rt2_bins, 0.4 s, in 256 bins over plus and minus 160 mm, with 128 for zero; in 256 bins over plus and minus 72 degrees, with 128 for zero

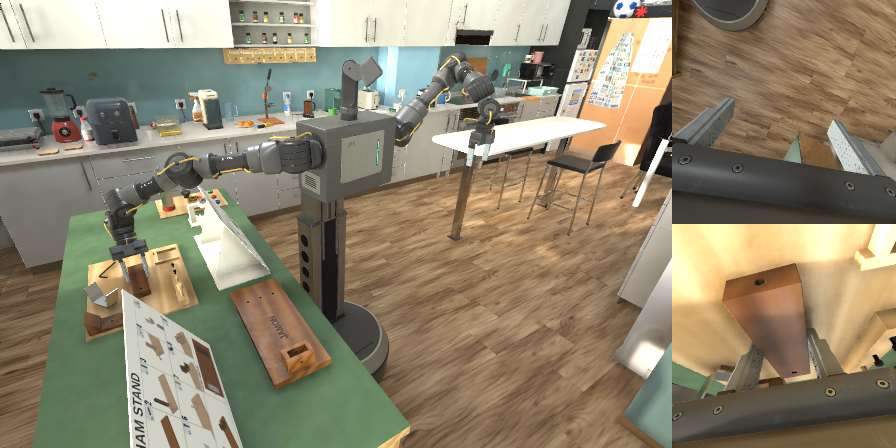R -170 -781 887, 50 -5 -87, 11 99 0, 49. L 344 454 1190, 0 0 -100, 0 100 0, 110. Base. Camera 1025 -885 1638, -67 57 -48, 64 77 1

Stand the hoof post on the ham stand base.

0 131 133 162 128 130 132 163 128 128 128 128 128 128 0 128 128 128
